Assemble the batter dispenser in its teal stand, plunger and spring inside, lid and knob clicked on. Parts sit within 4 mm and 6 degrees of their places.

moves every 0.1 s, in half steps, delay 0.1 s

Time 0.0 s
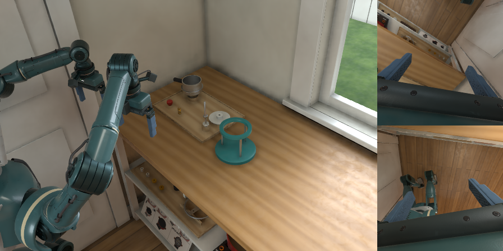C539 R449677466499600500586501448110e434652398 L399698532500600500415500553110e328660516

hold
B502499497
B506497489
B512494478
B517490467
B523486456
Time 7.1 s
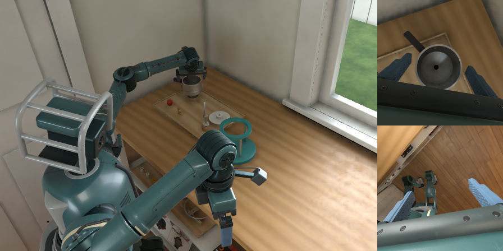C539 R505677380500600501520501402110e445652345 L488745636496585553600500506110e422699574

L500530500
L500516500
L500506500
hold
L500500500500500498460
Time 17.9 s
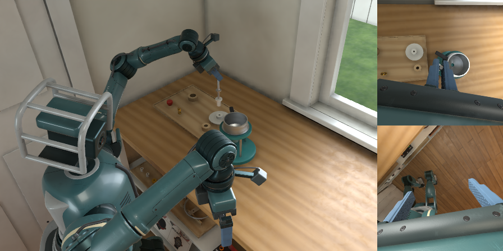C539 R505677380500600501520501402110e445652345 L521692551549585518534500406007e428676563

L562502423500520500500e553482464
L548506439500516500500
L532504458500510498500
L516500480
L504500496500502500500
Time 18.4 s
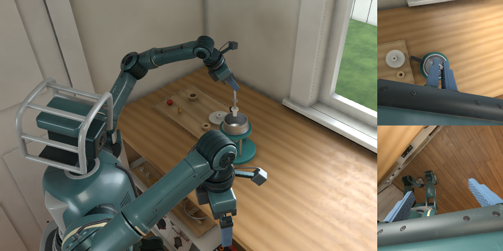C539 R505677380500600501520501402110e445652345 L532693537552585512523500403007e438674556

hold
hold
hold
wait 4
L500514500
L500534500
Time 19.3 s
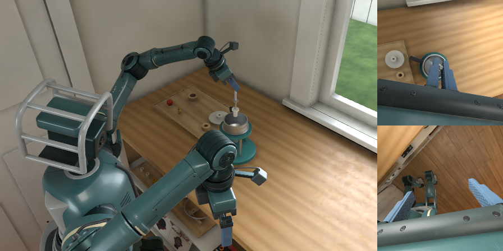C539 R505677380500600501520501402110e445652345 L532694537552585512522500403007e438674557

L500562502
L500582502e490528523
L500586500e490528521
L498580498e492528519
L498564500e497522512
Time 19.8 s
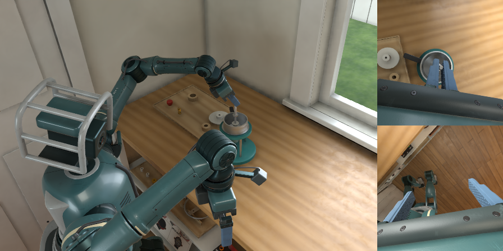C539 R505677380500600501520501402110e445652345 L532715537552585512522500402007e436682562

L500546500
L500534500
L500528500500500500517
L500516500
hold
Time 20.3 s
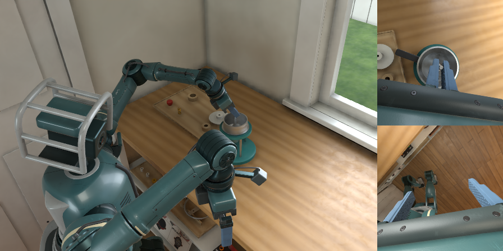C539 R505677380500600501520501402110e445652345 L532724537552585512522500403021e436685564

hold
hold
hold
L500482500
L498462502
L487444513500496500500
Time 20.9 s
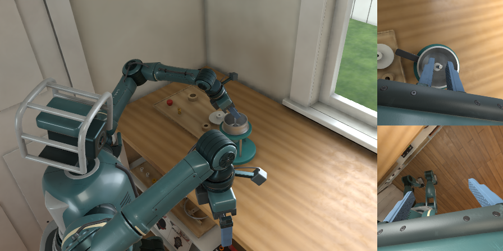C539 R505677380500600501520501402110e445652345 L532721537552585512522500402024e436684564

L473442531500492500533
L455468553500486500500e458494517
L441502569500480502500
L434520575500480500500
L434528577500482500500
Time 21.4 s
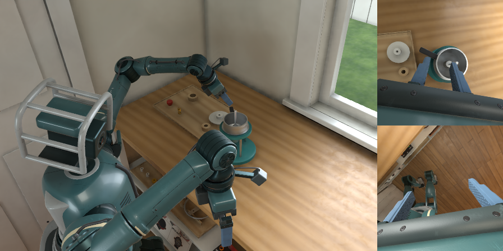C539 R505677380500600501520501402110e445652345 L521714550550585518534500406050e423686570

L437534573500480502500
L437540573500476502500
L439544571500476500500
L439548569500478500500
L441552569500478502500
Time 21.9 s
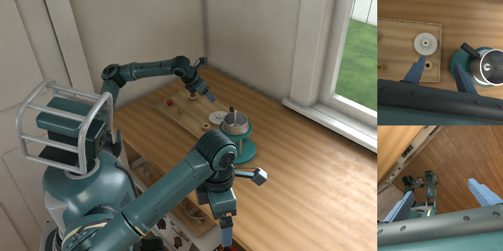C539 R505677380500600501520501402110e445652345 L503724571546585528552500415057e407699576

L443552566500478502500
L441552567500480500500
L439552569500480500500
L443550566500480500500
L441552567500478502500
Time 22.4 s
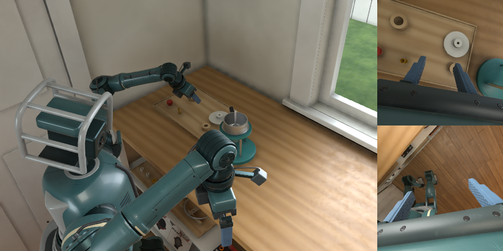C539 R505677380500600501520501402110e445652345 L487738590539585536568500427057e392712577

L441552567502478502500
L444548564502480500500e461538488
L457536551500484500500e471532491
L471524533500490500500
L486512516500494500500
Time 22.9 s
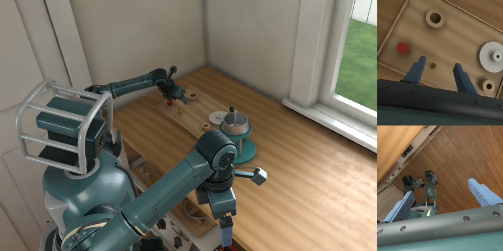C539 R505677380500600501520501402110e445652345 L473750606532585542580500440057e382721574

L494504505
hold
hold
L502516496500500500472
L501532494
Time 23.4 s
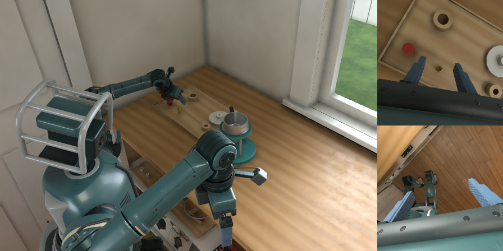C539 R505677380500600501520501402110e445652345 L472752607531585543581500442057e382721574

L500544496
L500548498
L500544498
L500534500
L500518500
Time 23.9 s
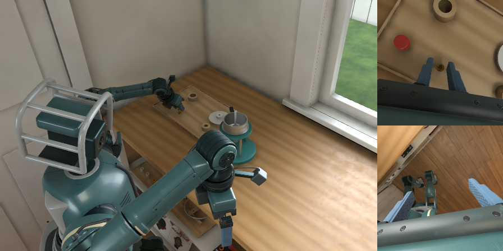C539 R505677380500600501520501402110e445652345 L472763606531585543581500441029e380721574

hold
hold
L500500500500500502471
hold
L500500500500500500500
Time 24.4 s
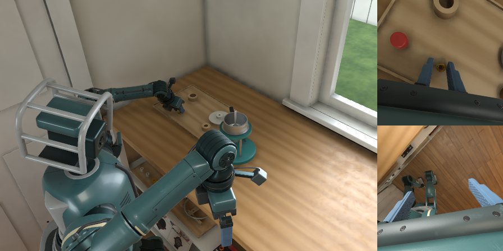C539 R505677380500600501520501402110e445652345 L472765606531585543581500441018e381721574

hold
hold
hold
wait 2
L500480500
L502458498
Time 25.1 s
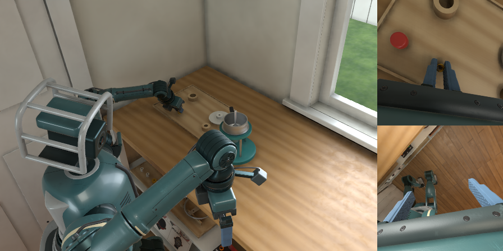C539 R505677380500600501520501402110e445652345 L472762606531585543581500441014e380721574

L509432491
L516414482500502500500
L531418467500510500500
L547430451500518500500
L556440440500522500500
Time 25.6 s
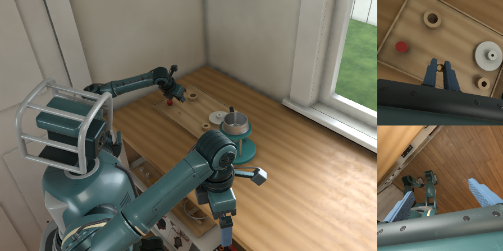C539 R505677380500600501520501402110e445652345 L479743599534585541577500436014e387715576

L559444433500522500500
L561446431500522500500
L561446431500522500500e554448500
L561444431500522500500
L561442431500522498500
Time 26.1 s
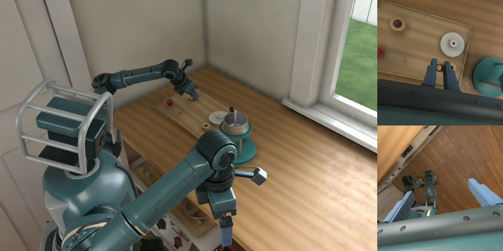C539 R505677380500600501520501402110e445652345 L497726578542585532560501420014e402702577

L561446431500522500500
L561446431500522500500
L561450429498524500500
L563456427498526498500
L566468425500522498500e559456472
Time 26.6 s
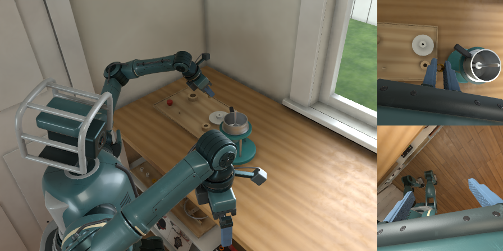C539 R505677380500600501520501402110e445652345 L512713560548585522542500409014e418690572

L570480422500520498500
L570492422500520500500
L566502425500520500500
L552504440500516498500
L534502460500512498500
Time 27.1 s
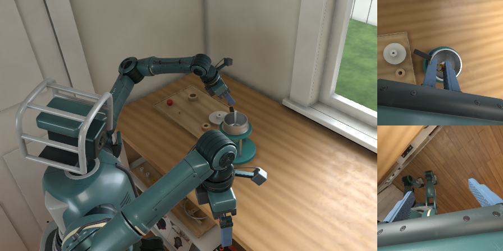C539 R505677380500600501520501402110e445652345 L530712540551585514525500403014e435683563

L518502480
hold
hold
hold
L498510502e496494500
